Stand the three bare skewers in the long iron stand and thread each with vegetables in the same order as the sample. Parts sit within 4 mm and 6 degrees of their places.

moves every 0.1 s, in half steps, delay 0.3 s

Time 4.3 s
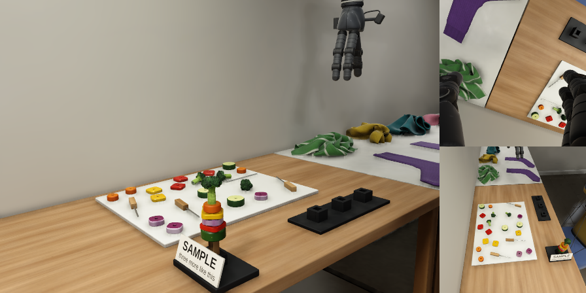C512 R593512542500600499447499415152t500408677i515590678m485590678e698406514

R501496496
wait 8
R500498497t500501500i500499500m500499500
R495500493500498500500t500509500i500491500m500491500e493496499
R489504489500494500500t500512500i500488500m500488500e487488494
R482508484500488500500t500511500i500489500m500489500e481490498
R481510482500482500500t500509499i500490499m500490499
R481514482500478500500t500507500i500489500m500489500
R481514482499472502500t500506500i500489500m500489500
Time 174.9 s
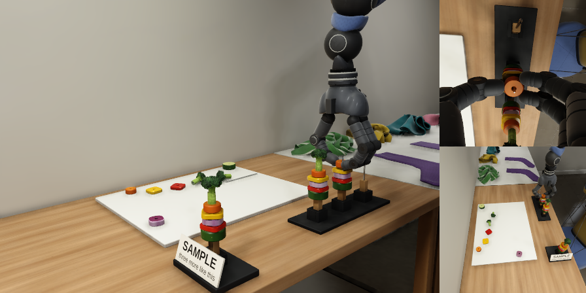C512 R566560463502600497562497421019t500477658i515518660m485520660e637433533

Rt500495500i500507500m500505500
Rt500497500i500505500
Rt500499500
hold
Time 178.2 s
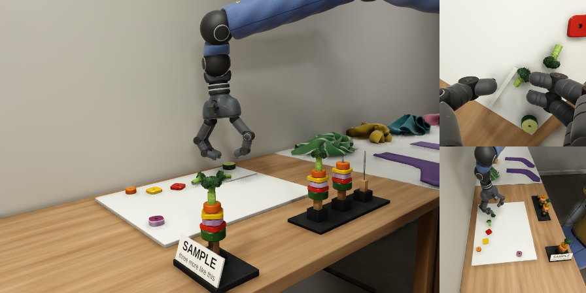C512 R501569521507599490409511541043t500466659i515532660m485532660e601449527

hold
hold
R498506496502504501500
R500516497502508501500
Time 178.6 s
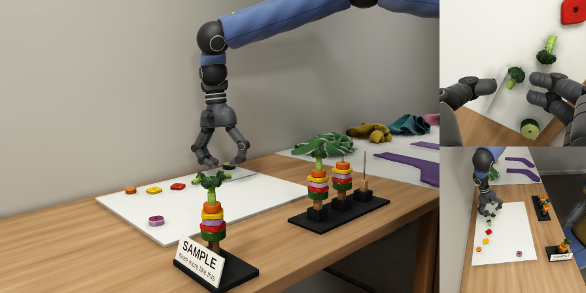C512 R499574523507599490412511547043t500466659i515532660m485532660e598453527

R501532498500506500500
R500540497
R500532497
R501520496
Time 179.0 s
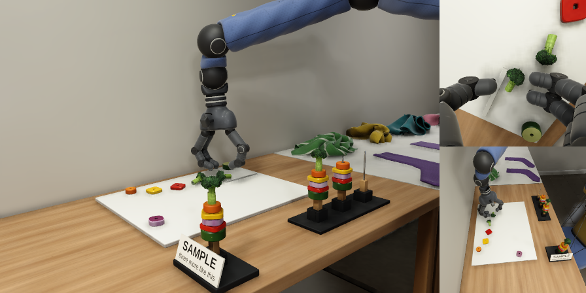C512 R499577523506599491414510550043t500466659i515532660m485532660e598455528

hold
R502500497
R501500498m500501501
Rt500506500i500496500m500497501
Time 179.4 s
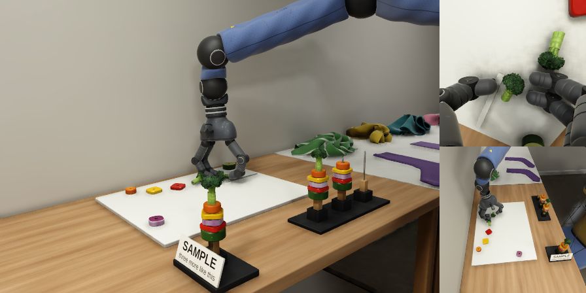C512 R498584523506599490414510550043t500466659i515532660m485531659e597459528

Rt500507500i500495500m500496501
Ri500495500m500496501
Rt500503500i500495500m500496501
Rt500502500i500495500m500496501
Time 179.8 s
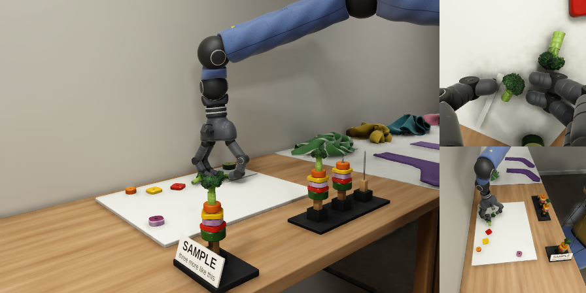C512 R498584523506599491414510550039t500469659i515530660m485530659e597460528

Ri500495500m500496501
Rt500502500i500495500m500495500
Rt500503500i500495500m500495500
Rt500504500i500495500m500495500
